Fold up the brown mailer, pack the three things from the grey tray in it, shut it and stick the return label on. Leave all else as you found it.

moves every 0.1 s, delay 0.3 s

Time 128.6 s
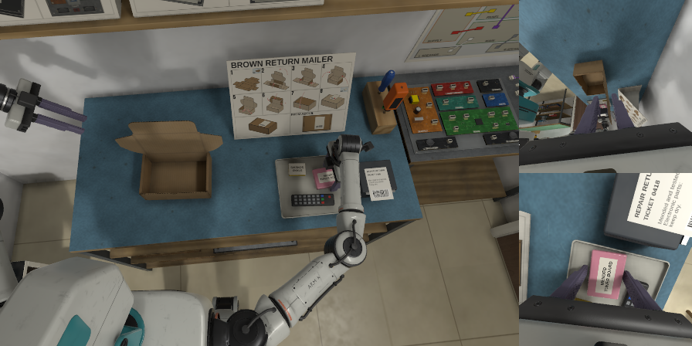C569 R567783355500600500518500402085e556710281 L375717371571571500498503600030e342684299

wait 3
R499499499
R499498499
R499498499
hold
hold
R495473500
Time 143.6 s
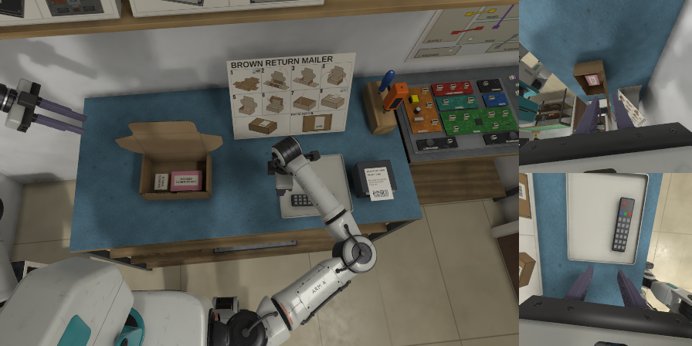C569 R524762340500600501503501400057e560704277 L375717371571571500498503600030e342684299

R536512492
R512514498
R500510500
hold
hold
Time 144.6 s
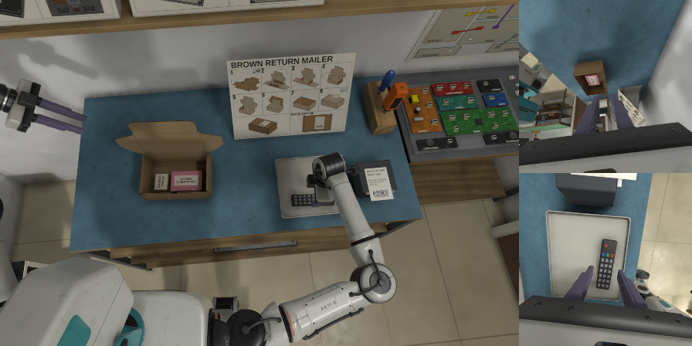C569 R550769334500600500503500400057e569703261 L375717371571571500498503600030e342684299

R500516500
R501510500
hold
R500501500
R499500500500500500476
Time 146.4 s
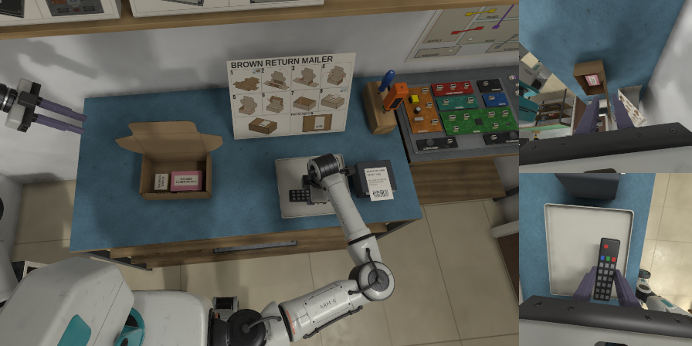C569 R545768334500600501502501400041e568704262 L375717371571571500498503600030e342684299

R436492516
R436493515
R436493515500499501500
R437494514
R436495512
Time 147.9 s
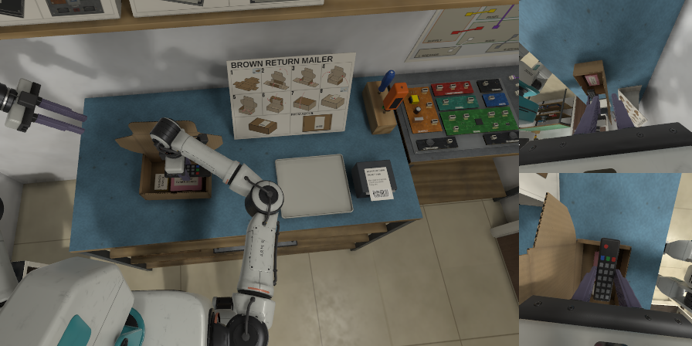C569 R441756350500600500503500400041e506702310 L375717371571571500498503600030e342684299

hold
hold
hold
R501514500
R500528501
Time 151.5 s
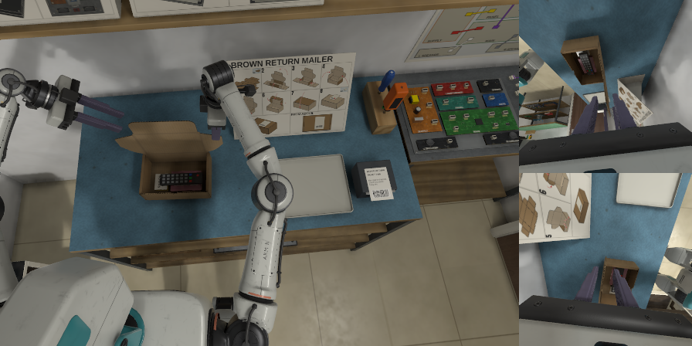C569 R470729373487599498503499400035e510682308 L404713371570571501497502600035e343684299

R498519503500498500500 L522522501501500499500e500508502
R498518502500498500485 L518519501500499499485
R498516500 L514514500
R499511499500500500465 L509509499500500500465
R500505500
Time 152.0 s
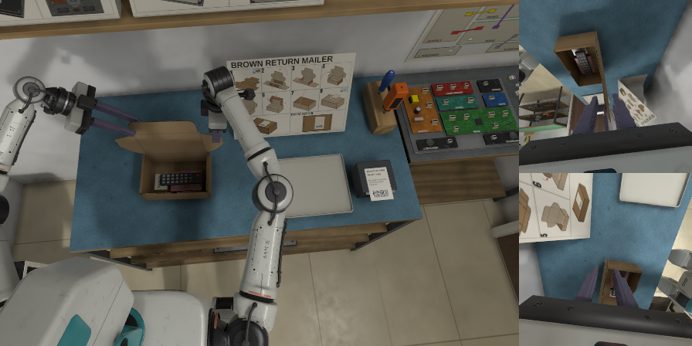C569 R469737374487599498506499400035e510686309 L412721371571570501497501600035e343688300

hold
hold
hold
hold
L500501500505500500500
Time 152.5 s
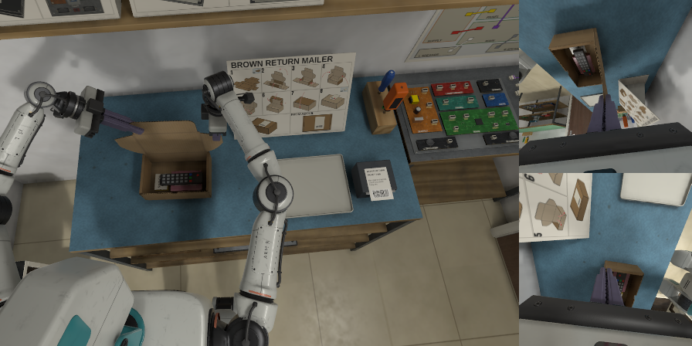C569 R469741373487599498506498400002e511688309 L415724371571570502496501600003e343689300

L500501498516500501500
L499502496525500501500
L499503494529500501500
L499504495532500502500
L499505495535500502500
L499506496535500501500
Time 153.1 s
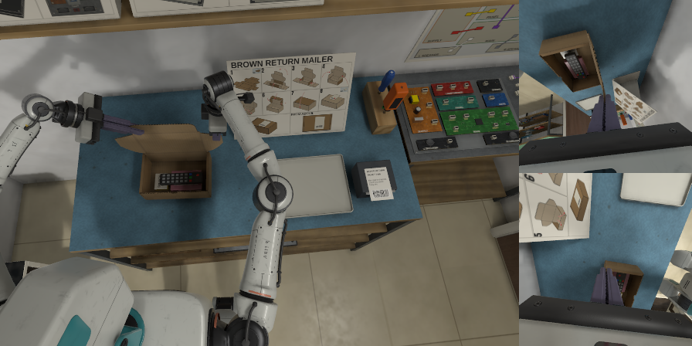C569 R469741373487599498506498400002e511688309 L415724370570569517496480598002e332691294

L499506497531501501500
L499506498526501501500
L500506498523500501500
L500506498523500501500e494532487
L501506498523501500500e498547486
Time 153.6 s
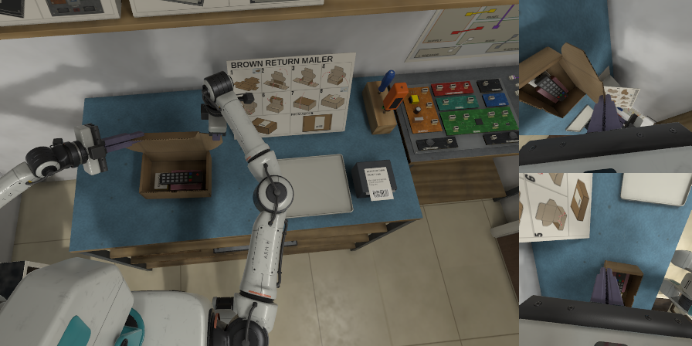C569 R469741374487599498506499400002e511688309 L415726367569547555497426567002e315697278

L501505499523501500500e502552484
L501505499524501500500
L501505500525501500500
L501505500522500501518
L500503500513500500500
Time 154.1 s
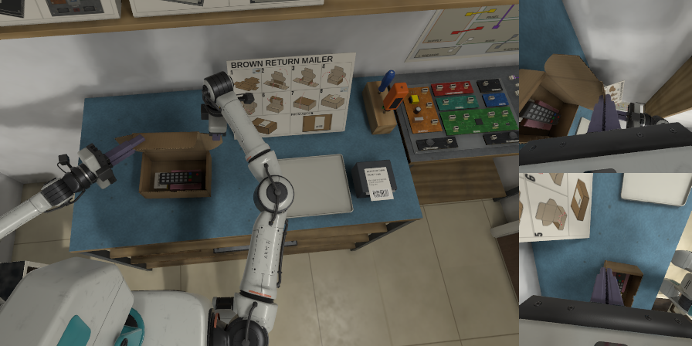C569 R469741374487599498506499400002e511688309 L415728366568519571499404528002e312716270

hold
hold
hold
hold
L494501495498500500509
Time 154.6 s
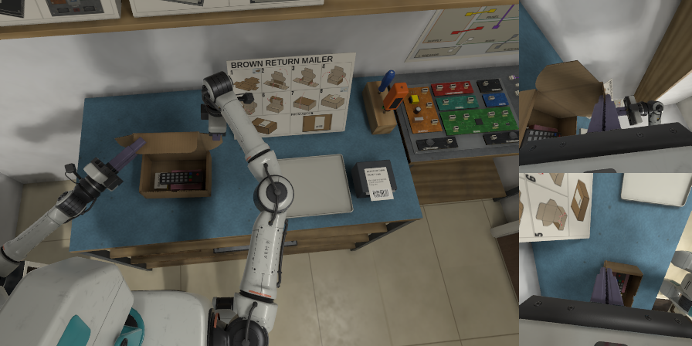C569 R469741374487599498506499400002e511688309 L416730365568498573500400498003e318736262

L478498480492499501500e478481480
L468495471486498502500e467462473
R500500499 L473496483481496504500
L481497501477494506500
L484498507476493507500
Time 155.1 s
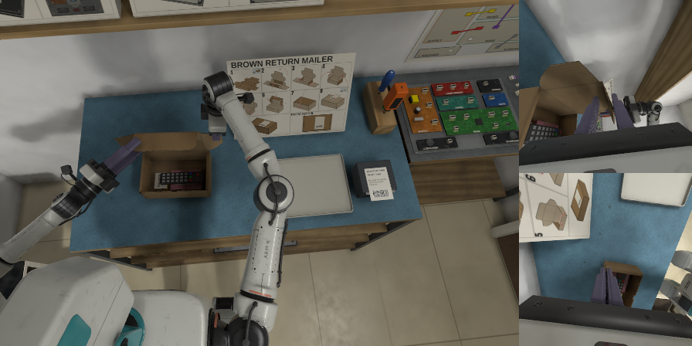C569 R469741374487599498506499400002e511688309 L412729362568502574500400503030e313732258

R500500500500500500500 L484498508474492508500
L484498512468490510500
L486497515463488512500
L489500514463488512500
L493504511465489512500
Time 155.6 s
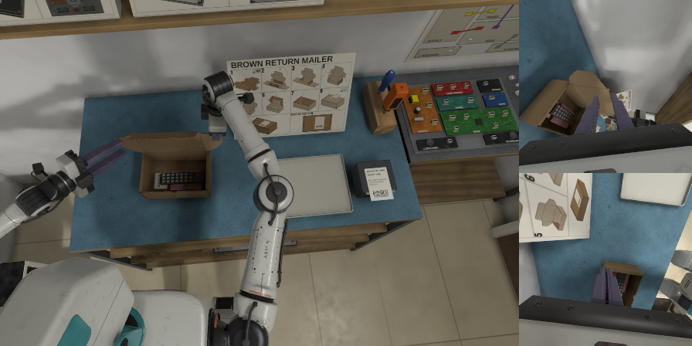C569 R469741373487599498506499400002e511688309 L400728360556540572507411544030e306711261

L495506510467490511500
L497505508473491510500
L497504506479492508500
L497504506483493507500
L498504506484494506500
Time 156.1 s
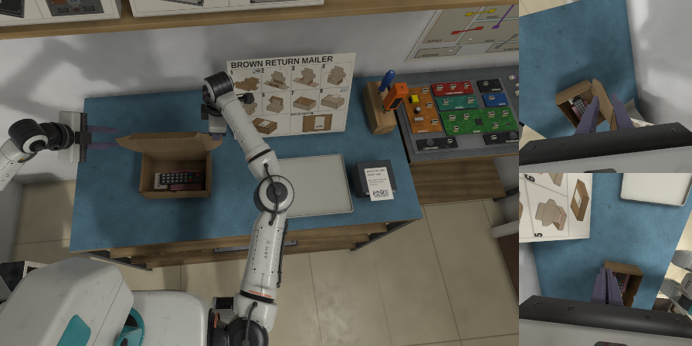C569 R469741374487599498506499400002e511688309 L394728367531588536507460591030e327697290

L499503506483494506500
L499502504487495505500
L499501502494498503500
hold
hold
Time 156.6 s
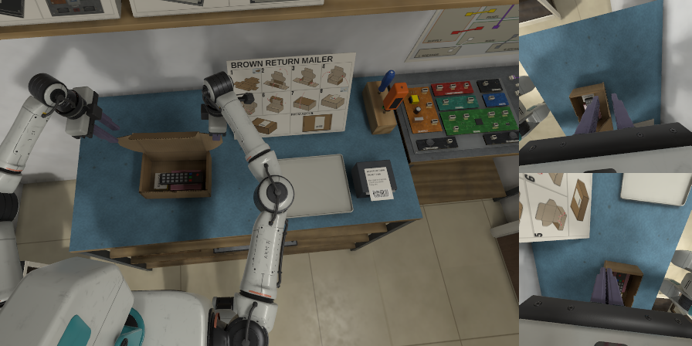C569 R469741374487599498506499400002e511688309 L393730370516599504498496600030e351687303

hold
L501508501
L502515501501499500500
L502518501
L502517502500499500490
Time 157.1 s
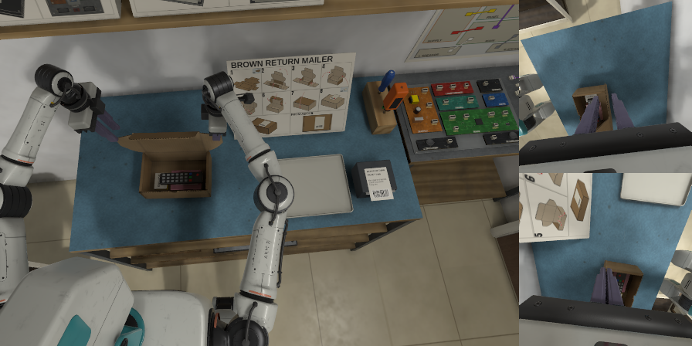C569 R469741374487599498506499400002e511688309 L393730370514599499497501600030e357685304

L502516501
L502513500500500500470
L501508500
hold
hold
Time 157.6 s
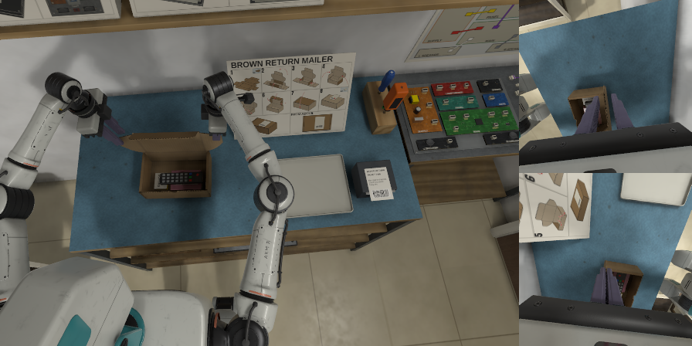C569 R469741374487599498506499400002e511688309 L394739371514599500495501600020e356690304

R499500499500503500500 L500503499500497500500
R499500495500516500500 L501503494500484500500
R498500490501530500500 L503503489500471500500
R496500487501536500500 L505503487500465500500
R494500486500537500500 L507503487500463500500
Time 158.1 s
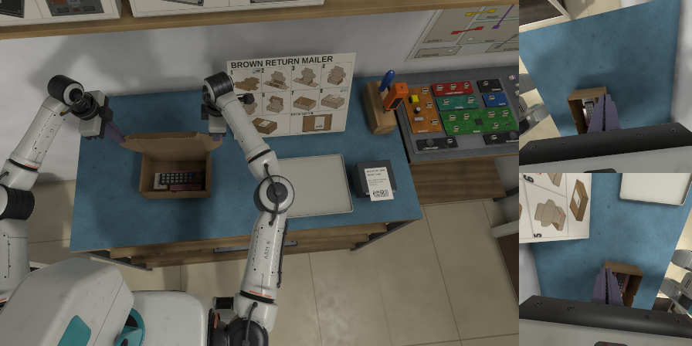C569 R469741373487599498504499400002e512688309 L394740371514599500494501600002e355691304

R492500488499537500500 L509503489499463500500
R490500489499537500500 L511503490499463500500
R489500490499537500500 L512503491499463500500
R487500491500537500500 L513503492499463499500
R486500493500537500500 L514503494499464499500
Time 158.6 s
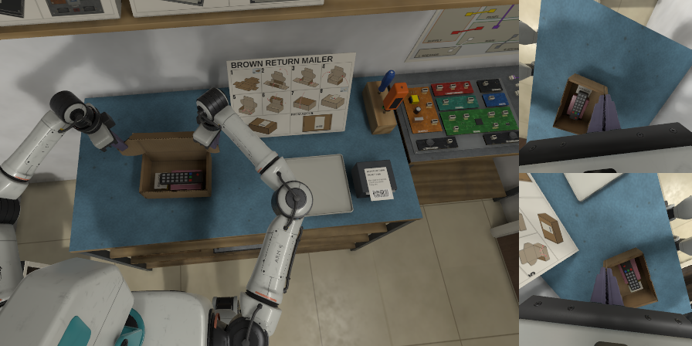C569 R467741366489599507443500418002e522689306 L397740364510599508437500578002e346693301

R486500495499537500500 L515503496499464500500
R485500498499537500500 L516503498499463500500
R486501499501535501500 L515503499501466499500
R492505493509522501500 L509508493509479499500
R498509486518507501500 L504512486518493500500
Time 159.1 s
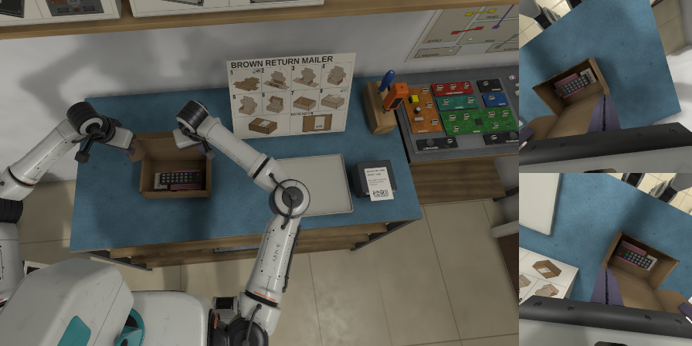C569 R460741362497599512403500474002e519688307 L404740360503599513402500520002e349693302

R501513482523501501500 L501516482522499500500
R501515482524500501500 L500518482524499500500
R501518483525500501500 L500521483525499501500
R501520484524500501500 L500522484525500501500
R501521486524500500500e502517500 L500523486524500501500
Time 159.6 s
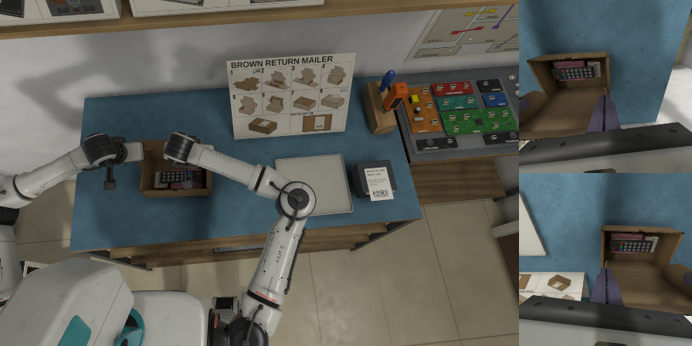C569 R456744356501593536400498508002e526689305 L408744355498593536401502487002e342696300

R500522489525500500500e495522503 L499525488524499500500e498514497
R499518492521500501500e493525503 L500522490521499500500
R498513495514500502500e492517503 L502515493514500500500e509500506
R495510496510500502500e480490509 L506513494509500499500e524468517
R496509496509499501500e464460515 L504512496508500500500e542440523
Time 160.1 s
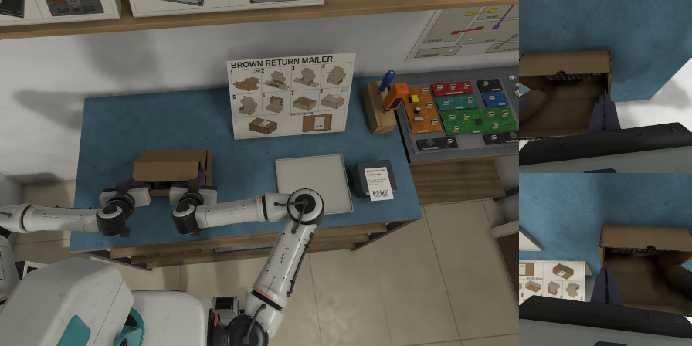C569 R457755348500564577400494505002e530698303 L408755347497564577401507490002e335706295

R497509497508498500500e448450514 L502512496507501501500e557437520
R499506499507498499500e449457509 L499509498506501501500e554454512
R500502500e470476503 L498505500503501501500e531476504
R500496503495499498500 L498499503494500502500e497484497
R502486507481499495500e534468486 L496489507480501503500e461476483
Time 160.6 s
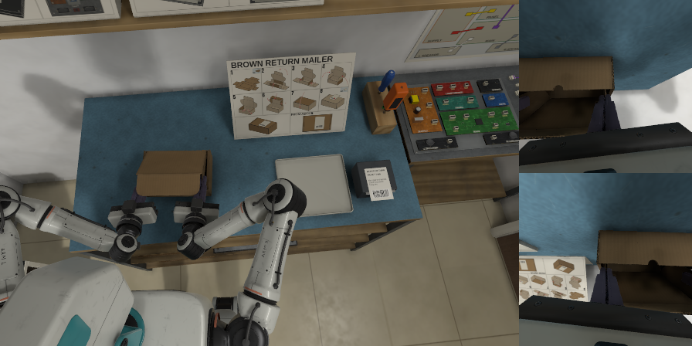C569 R457762346499544590401490504002e515690308 L409761345496543590401510491002e353688303

R503475508471497494516e553466477 L496477508470502503516e444470472
R502478504477496496500e541478480 L499478504477502501500e459480478
R501490501e516493492 L500488502490501499500
R499497501
R500499500500500500500
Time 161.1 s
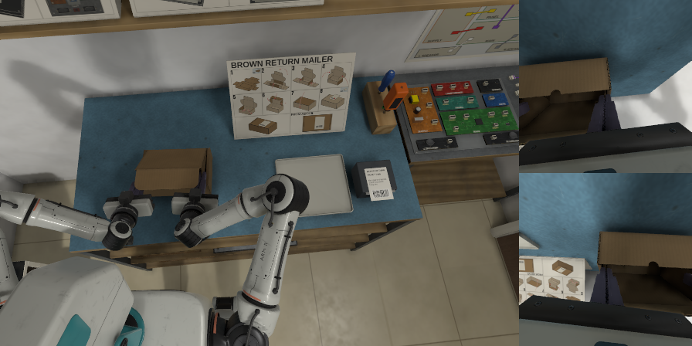C569 R457756349499562578400495503002e521674304 L407757347496562578400504493002e347674298

R500500500
R500500500 L500499499
R500489488 L500489488
R501474472 L501474473
R501476474 L501475474
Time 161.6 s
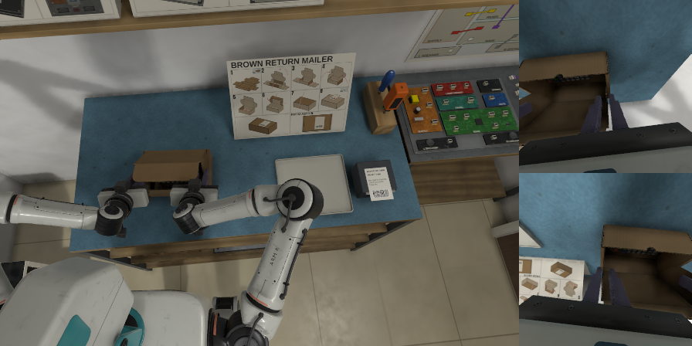C569 R457754349498569573400497501018e525672301 L407754347498569572400504493018e342673296

R501490489 L500489489
hold
hold
hold
hold
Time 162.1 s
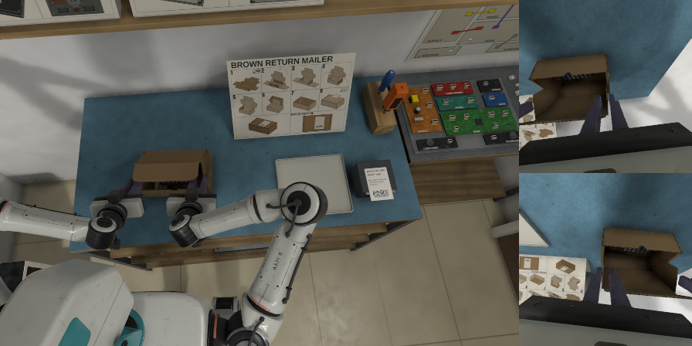C569 R457745340498568573400497501018e526668299 L408745338498569573400504493018e341668293

L500500500
R499500499 L501499500
L501499499
hold
hold
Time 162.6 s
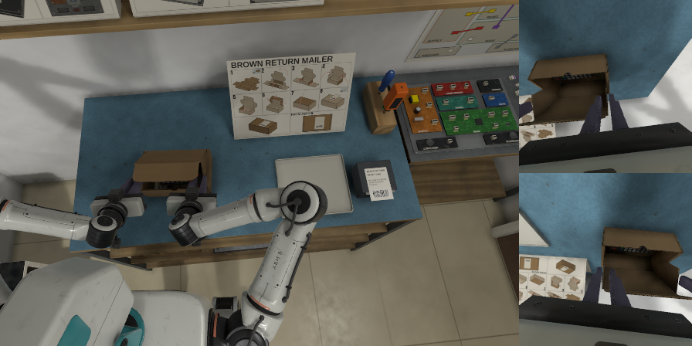C569 R457746340498569573400497501018e526668299 L408746339498569573400504493018e341668293

R523500502493500500500e527495484 L477500500494500500500e474496482
R543501504486500500500e551496469 L457498500487502501500e453492463
R534504515484498504500e548506470 L469484500486514506500e459484458
R515509529484496508500e531513482 L490470502488527512500e476481465
R508511536485495510500e518514492 L499464505490532514500e488483475
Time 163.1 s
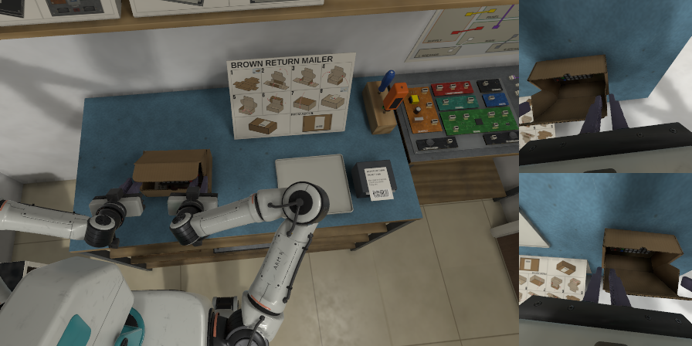C569 R461746340499572570400497501018e530667297 L404746339497571570400503493018e337667290

R506510537485495511500 L502465506490534515500
R506508537485494511500 L504465504490535515500
R501508537485494511500 L512470505490534515540
R493509536485495511500 L523480508490532514540
R489509534486495511540 L530486510491531513540
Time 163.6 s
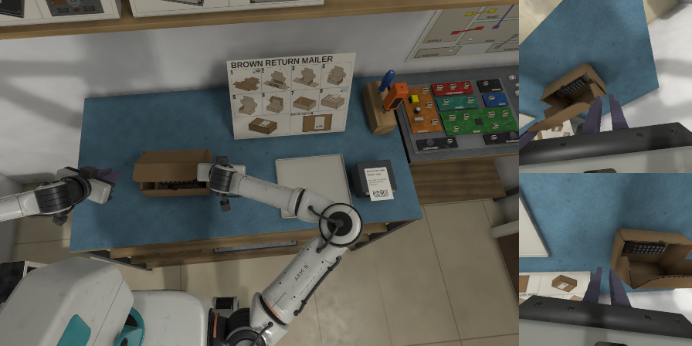C569 R471750355483588545402483497018e546673288 L396731340508586551409486538018e324659274

R485508529488495510540 L532491510493527511530
R480506523490496508540 L532496509494521509500
R478506520491497506532 L531500509495517507500
R477507520492497506500 L531501509496516507500
R472512515493498505500 L535501511496518508500e548501518
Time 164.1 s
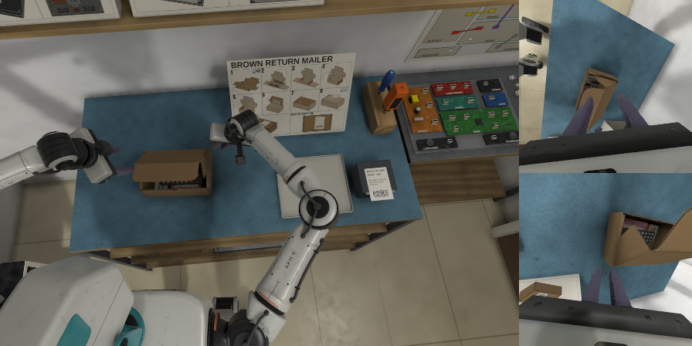C569 R468755373461591517408461495027e535685300 L408719344509595529451479585058e339655284

R465518508495499504500 L543500513495521509500
R461523503497499503500 L539500511495520508500
R457529498 L521500506497511504500
R461527494 L504500502
R478514496
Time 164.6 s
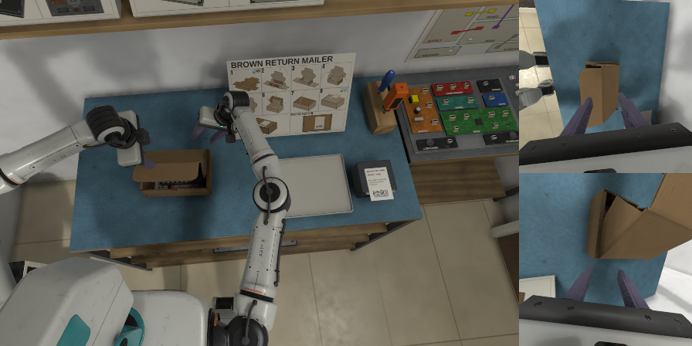C569 R452761381451587500413451497058e508696310 L428719350502599517487484598062e365657296

L500500500501500500500
hold
hold
hold
hold
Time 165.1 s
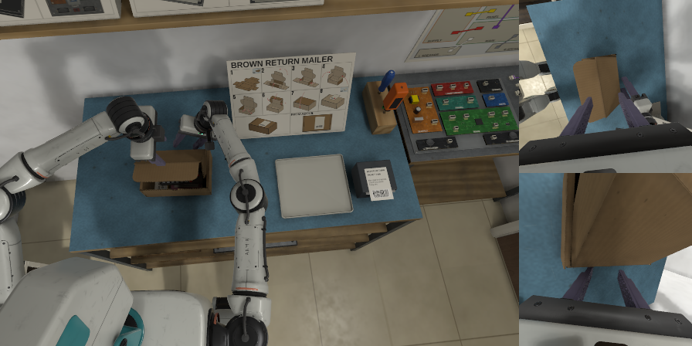C569 R437770380450587499413450497059e497702311 L433719351500599514497486599062e373659297

hold
hold
hold
R500504498 L501520496
R500508496 L501540492500499500500
R501509496 L501541488
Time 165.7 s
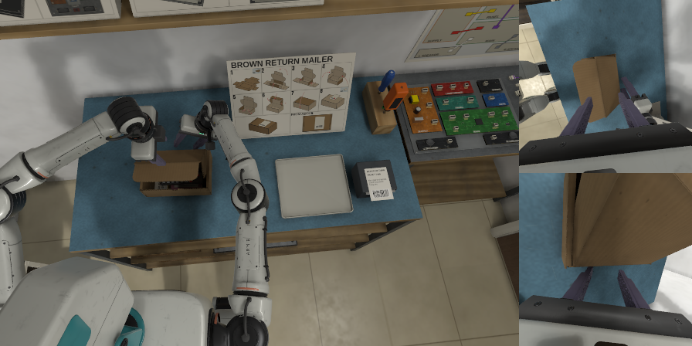C569 R437770380450587499414450497059e497702311 L433720351500599514497486599062e373658297

R500508496499499500500 L501530485
R500504497 L501526486503500500500
L500527489506500500500
L501526494506500500500e496499499
L500524500506500500500
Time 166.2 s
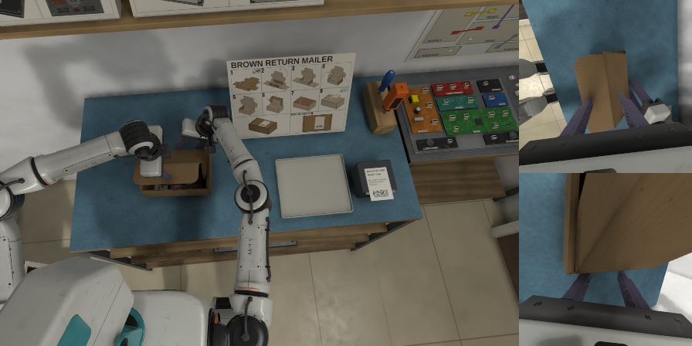C569 R437774378450587498413450497059e499703311 L434736346500599515496485599062e369663299

L500522507505500500500
R500501500 L499520514503500500500
L499517521
R500501500500500500500 L499515523
L500520515498500500500
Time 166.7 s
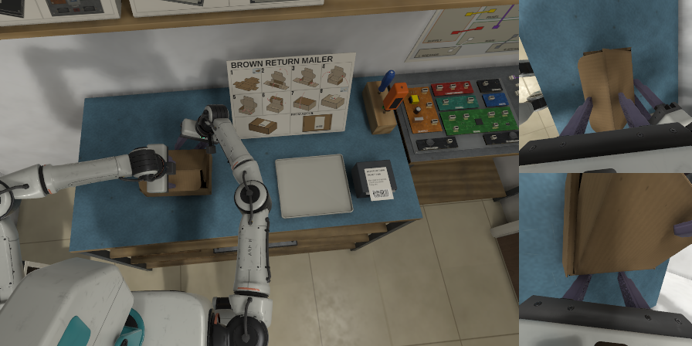C569 R437774378450587498413450497059e499704311 L434750345500597525496475597062e367664300

L500524504496500500507
L500518496497500500500
L500512490497500500525
L500509487494500500500
L500506488491500499509
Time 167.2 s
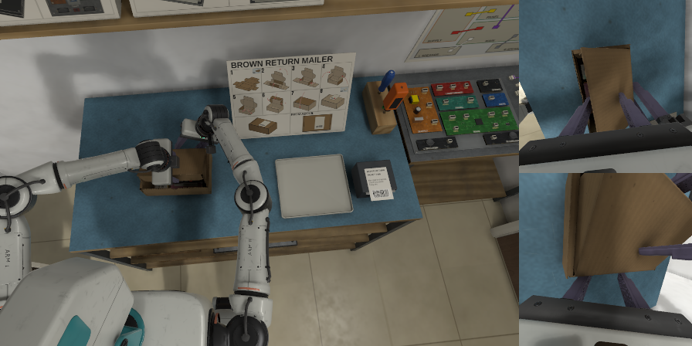C569 R437774378450587498413450496059e499703311 L434759352500597523496477597064e370672303

L501511486490500499500
L500514489492500500500
L500514492
L500512496
L500509497
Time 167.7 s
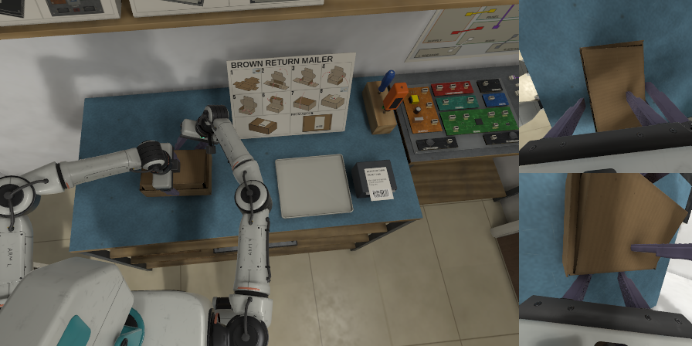C569 R437774378450587498413450497059e500704311 L434763346500599512496488599098e370675304

hold
L500504497
hold
hold
hold
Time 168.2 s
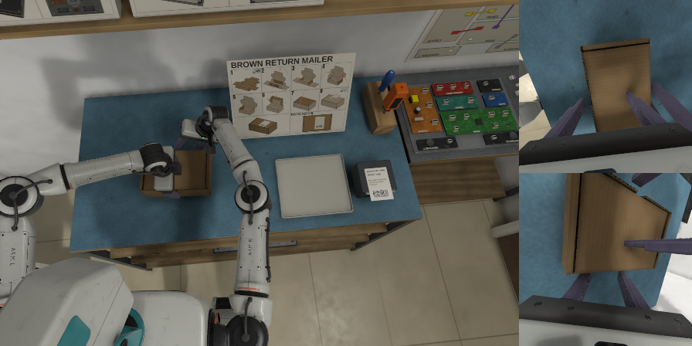C569 R437774378450587498413450497059e500704311 L434766346500599511496489599098e370677305

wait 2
R500501501
hold
R500500500
hold
R501497502500500500470 L500503498
R504482509 L500497498
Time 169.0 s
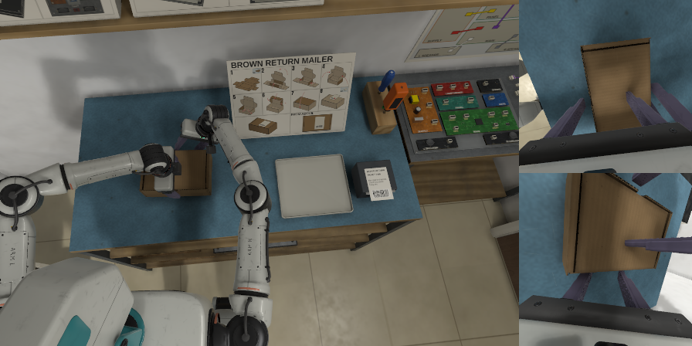C569 R437774378450587498414450497059e499704311 L434767346500599511496489599098e370677305

R507467515 L500490498497500500460
R512468510501502502500 L498486500498501499460
R516479501502503504500 L496486502499502498460
R521485499502504505500 L497487504
R519486498501504505500 L496488505500502499500
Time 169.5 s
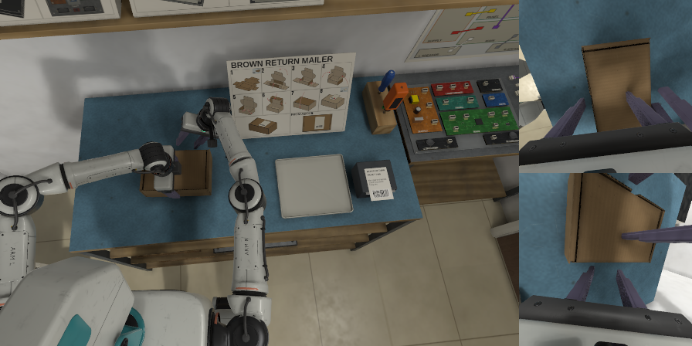C569 R439767382450586498414450497041e494701311 L434765345500600510496490599097e370677305

R518485497501505505500 L494488505500502498460
R520486496503508509500 L492489507499503497460
R524486495506513515500e567501475 L489490510499504496460
R526485493507516519500 L487492512499505495460
R527484491508518523500 L484492514499506494500
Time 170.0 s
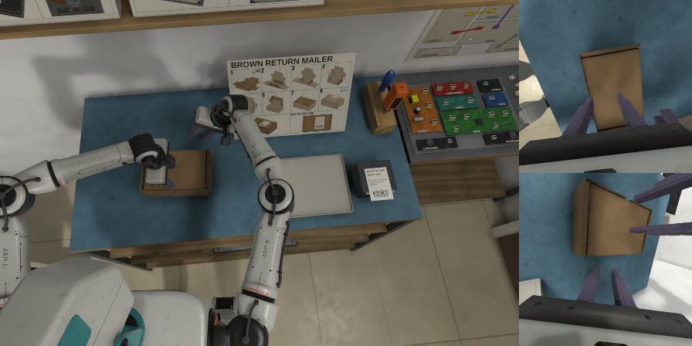C569 R449757381443582505418443502029e516696308 L432758347504600509499491600057e366675304

R529484489510523529500 L479493519499508492460
R532484489511524530500 L478495520499508492500
R529488490508518522500 L483496515499506494500
R523493492505513515500 L488498511499504496500
R519495493504511513500 L490498509499504497500
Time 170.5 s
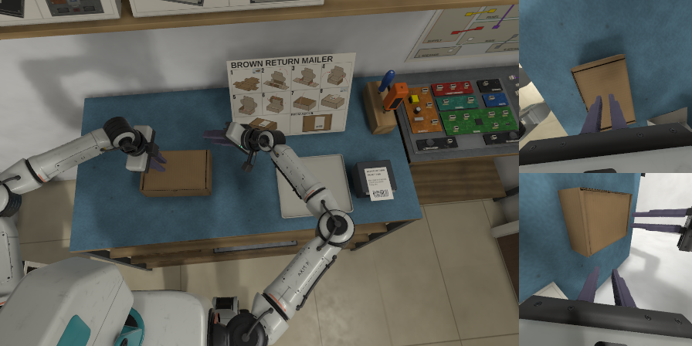C569 R463748377424552538449415513029e552702287 L423753355515599506510493599017e356678303

R520496493505510512500 L490499509499504497500
R521496492505510511500 L491498508500503497500
R525497491504509510500 L495499505500502498500
R529498489503508508500 L498500501
R531500489503508507500
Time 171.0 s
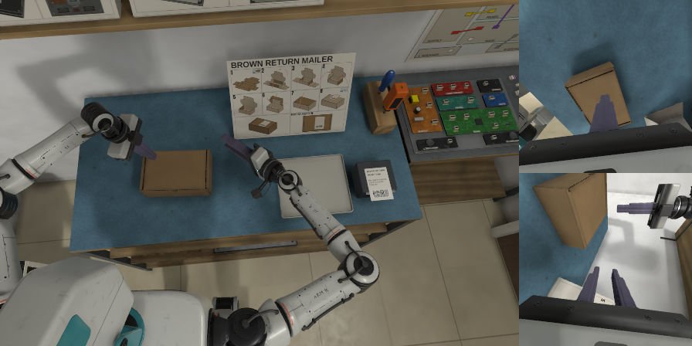C569 R477744373426522564482402512029e564715266 L416751361524597501518494598000e352682302

R533500488503508507500
R541503484502507505500
R549505481501506502500
R553506479501505501500
R554507478500505500500e505488466
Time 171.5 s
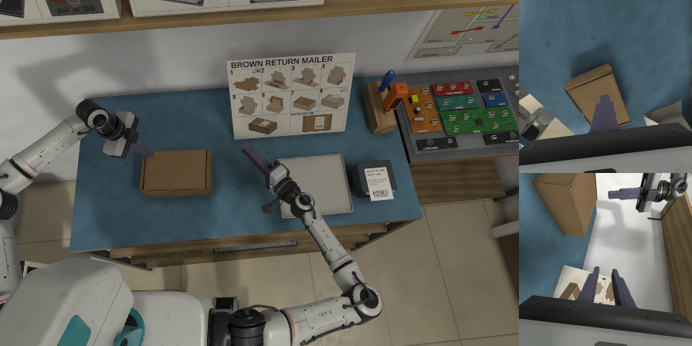C569 R493743366436507576498400508029e567726247 L415751362526596501520494598000e351683302

R556508478500505500500e504487468
R558507477500505500500e501490469
R560508476500505500500
R560508476500505500500
R560509476500505500500
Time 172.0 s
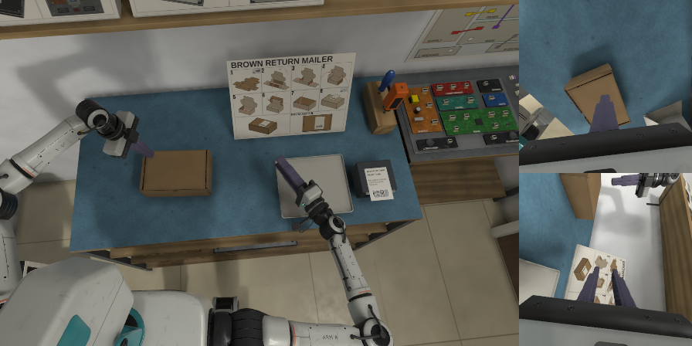C569 R521746355444506583500400507029e570721228 L415751362526596501520494598000e351683302

R560509476500505499500
R561509475500505500500
R561509475499505500500
R560509476499506500500
R560509476500506500500
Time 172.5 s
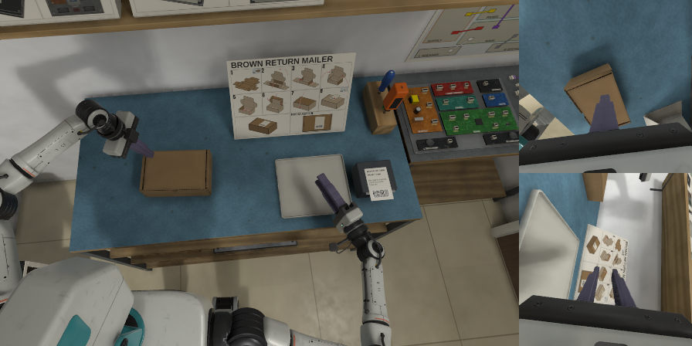C569 R554750342452507588499400507029e568719214 L415751362526597501520494598000e351683302

R560510475500505500500
R560512476499505500500
R550515483499505500500
R534517492500504500500
R524520497500503500500
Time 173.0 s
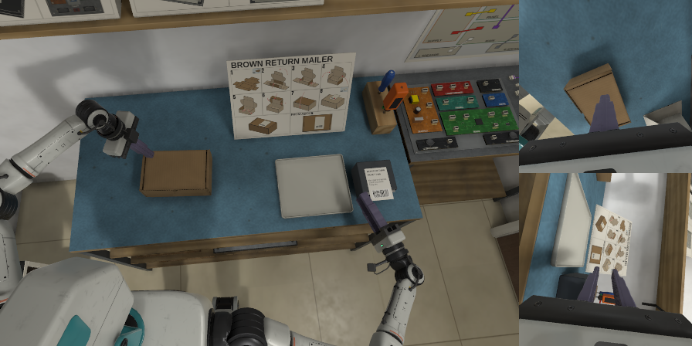C569 R587754328461507592499400507029e567720214 L415751362526597501520493598000e351683302

R522520498499503499500
R516515498
R507507499499501500500
hold
hold
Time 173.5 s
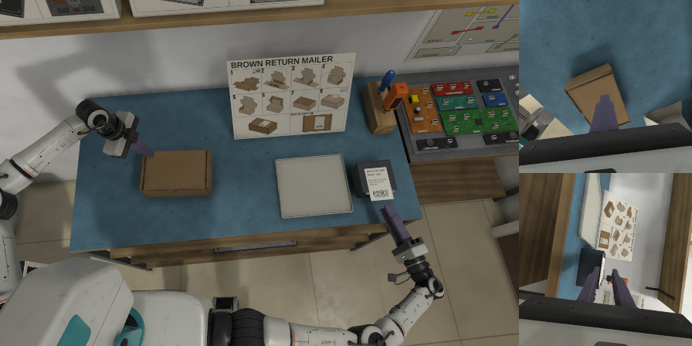C569 R607763322467508594499400508029e568727228 L415751362526597501520493598000e351683302

hold
R498501508
R496502515
R495502518
R495502517
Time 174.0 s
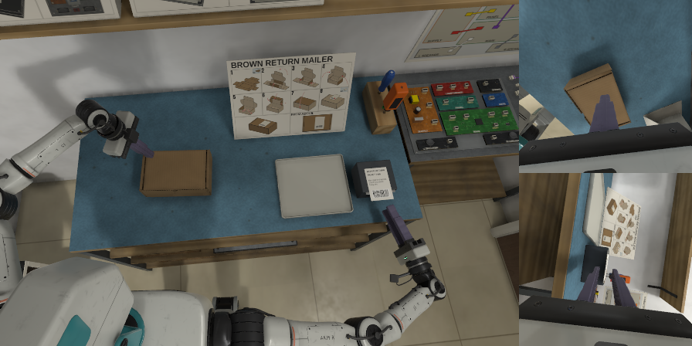C569 R608765322468508594499400509029e567728231 L415751362526597501520493598000e351683302

R495501515
R496501513
R498501508
hold
hold
